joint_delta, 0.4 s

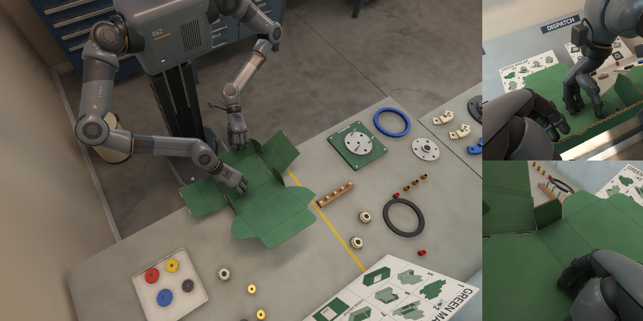R joints 48 49 -82 101 26 -37 65, 554 -44 880, -3 12 -99, 90 44 2, 61, tips 17 8 124, 27 85 125, 6 86 124, -16 86 121. L joints 7 51 -69 117 -49 -45 112, 419 37 910, 38 -36 -85, -90 6 -43, 34, tips 17 -22 123, 26 -72 124, 6 -73 124, -15 -73 121. Torso joints 761. Base. Camera 929 -283 1892, -39 27 -88, 55 83 2

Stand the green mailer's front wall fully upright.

R497493492483513506496498t501501500i500500500m500496501r500499500 L508474507434442528552492t500500500i500502500m500502500r500502500 B500500500
